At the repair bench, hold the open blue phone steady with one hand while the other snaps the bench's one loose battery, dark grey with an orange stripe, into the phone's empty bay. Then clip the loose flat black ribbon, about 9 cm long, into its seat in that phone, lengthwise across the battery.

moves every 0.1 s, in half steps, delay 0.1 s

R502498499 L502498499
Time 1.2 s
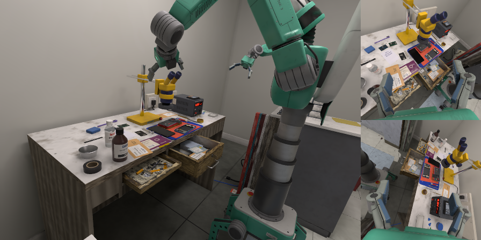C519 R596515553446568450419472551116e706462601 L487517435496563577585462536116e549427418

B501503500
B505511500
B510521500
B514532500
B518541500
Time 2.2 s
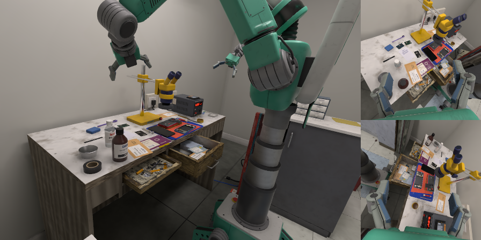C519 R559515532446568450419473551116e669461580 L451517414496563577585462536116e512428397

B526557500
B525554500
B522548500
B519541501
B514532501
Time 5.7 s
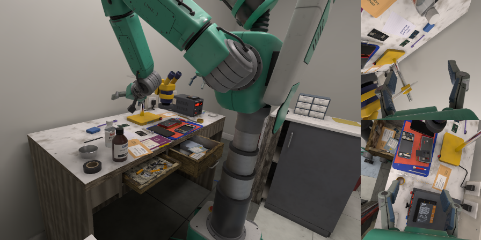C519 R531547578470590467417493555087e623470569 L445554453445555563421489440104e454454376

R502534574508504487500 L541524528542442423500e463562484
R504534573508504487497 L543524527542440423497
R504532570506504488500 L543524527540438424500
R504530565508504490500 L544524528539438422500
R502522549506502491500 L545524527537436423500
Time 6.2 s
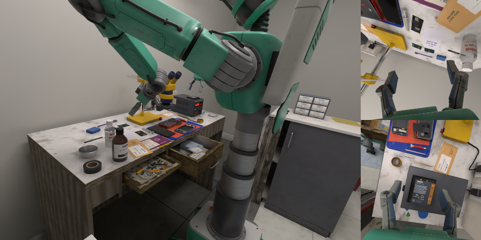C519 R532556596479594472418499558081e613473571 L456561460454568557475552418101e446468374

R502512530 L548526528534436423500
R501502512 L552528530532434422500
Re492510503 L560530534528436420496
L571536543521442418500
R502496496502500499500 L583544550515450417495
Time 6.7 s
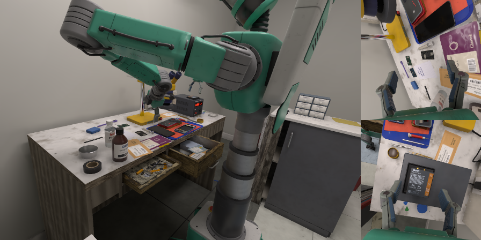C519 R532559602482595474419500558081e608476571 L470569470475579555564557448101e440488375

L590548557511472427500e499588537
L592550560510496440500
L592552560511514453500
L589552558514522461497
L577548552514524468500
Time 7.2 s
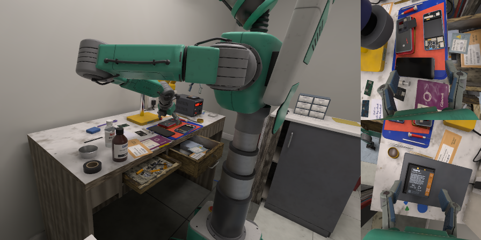C519 R532559602482595475419500558081e608476571 L496584487519578560590510458093e442512389

L564542543513520474500
L545530530512514482500
L527520515508510490500
L512510504505506497500
hold
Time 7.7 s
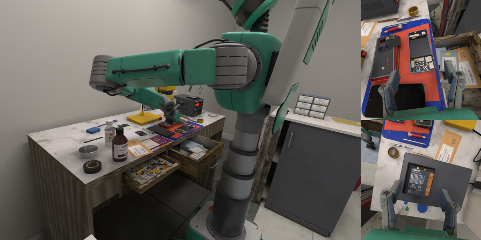C519 R532559602482595475419500558081e608476571 L506592495537569562586500449093e445519396

L502498496
hold
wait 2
R499494496
R500492493 L501496494
hold
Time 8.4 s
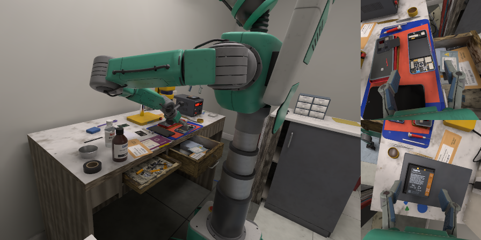C519 R532559602482595475419500558081e608476571 L507592495537568563586500448093e445520396

hold
hold
R504510499500502500495 L506506505499500498496
R507522503500502500491 L511516512499500498492
R506532505500502500500 L515526519
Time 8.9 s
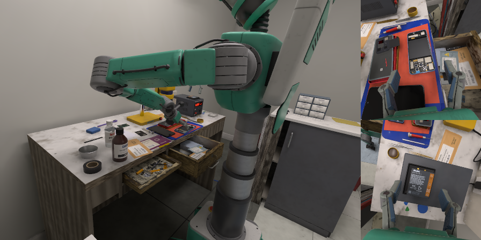C519 R532561602482595475419500559080e608477571 L508594496538568562586500448093e446520398

R505534504500502500500 L514532520
R503528501 L508528512
R502518499 L504522502
R502506496 L501510497
hold
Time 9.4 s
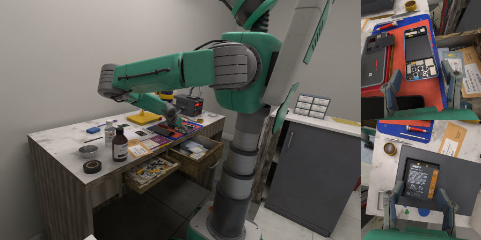C519 R533568604482595475420500559072e606480572 L510601500538568562586500448085e448526402

hold
hold
R501502497501502502486 L502498499502500499486
hold
hold
hold
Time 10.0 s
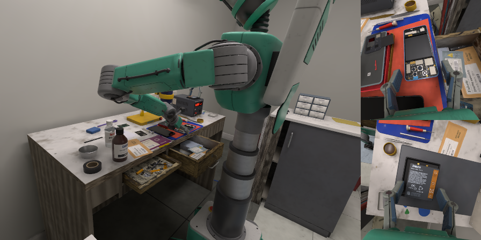C519 R533568603482595474420501560068e606480572 L510601500538568563586499448085e448526401

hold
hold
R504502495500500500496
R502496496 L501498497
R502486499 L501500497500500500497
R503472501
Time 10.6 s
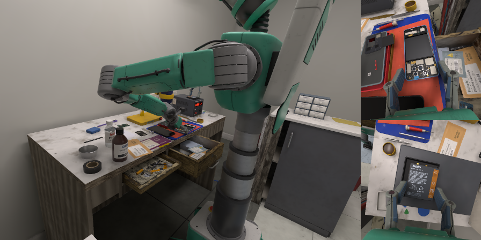C519 R533568604481595475420500560062e607480572 L509601500538568563586499448073e448526401

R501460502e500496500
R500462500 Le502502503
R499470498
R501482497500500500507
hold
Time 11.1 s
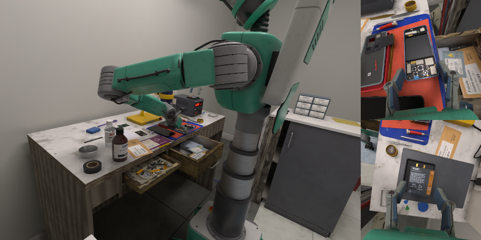C519 R533560605481595475420500560062e608477572 L509601500538568563586499448073e448527401

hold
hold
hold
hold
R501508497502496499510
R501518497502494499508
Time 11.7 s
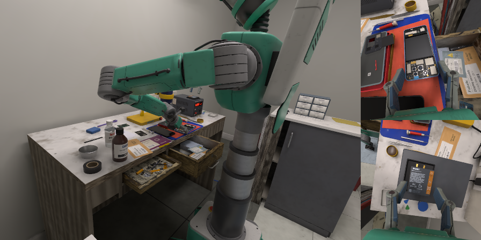C519 R533560605481595475420500560063e608477572 L509601500538568563586499448073e448527401

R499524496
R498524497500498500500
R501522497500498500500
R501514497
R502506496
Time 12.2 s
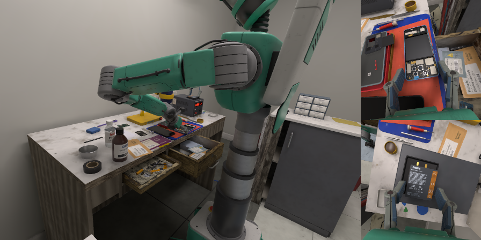C519 R533567605483595475418500557067e605481572 L509601500538568563586499448073e448527401

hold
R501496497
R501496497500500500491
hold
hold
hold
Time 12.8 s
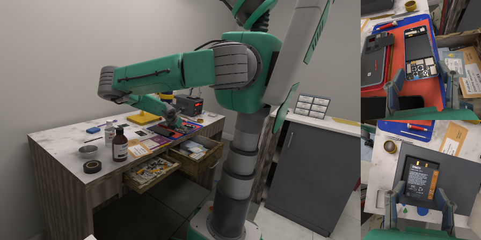C519 R533568605483595474418500557063e605481572 L509601500538568563586499448073e448527401

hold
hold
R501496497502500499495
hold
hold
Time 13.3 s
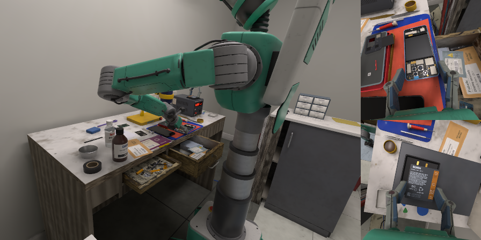C519 R533568605483595475418500557061e605481572 L509601500538568563586499448073e448527401

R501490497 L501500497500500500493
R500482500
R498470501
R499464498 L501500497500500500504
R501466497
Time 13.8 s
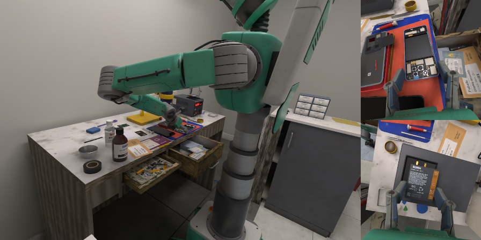C519 R532563605483595475418500557061e606478572 L509601500538568563586499448073e448527401

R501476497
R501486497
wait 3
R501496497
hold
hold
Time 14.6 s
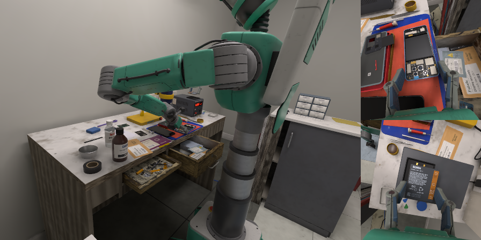C519 R532560605483595475418500557061e606477571 L509601500538568563586499448073e448527401

R501496484e504506502
R500496468
R499494445
R498494423
R497494405
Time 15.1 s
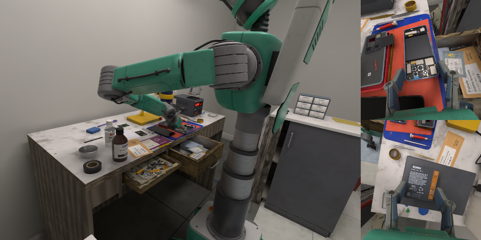C519 R532560595483595475418500557061e610473571 L509601500538568563586499448073e448527401

R497496397e517478493
R498496395
R497498393
R497500393
R495506394498498501500e483482490
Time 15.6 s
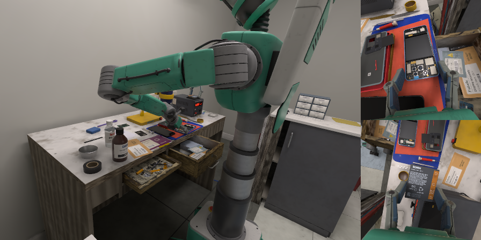C519 R531561570483595476418500557061e613467568 L509601500538568563586499448073e448527401

R493516398e473488492
R490526400e454488490
R486538405500498500500e439492489
R485550411500496500500e426502488
R484558416e418510486
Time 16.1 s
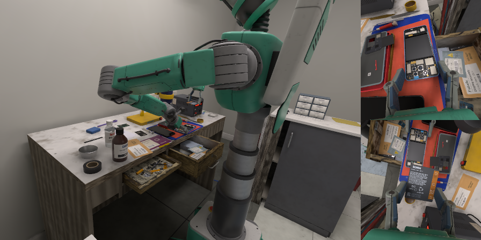C519 R528569544483595475417500556061e603461564 L509601500538568563586499448073e448527401

R483564422498496501500
R481570426
R480572432500496500500
R481568438500496500500
R485560447501496502500
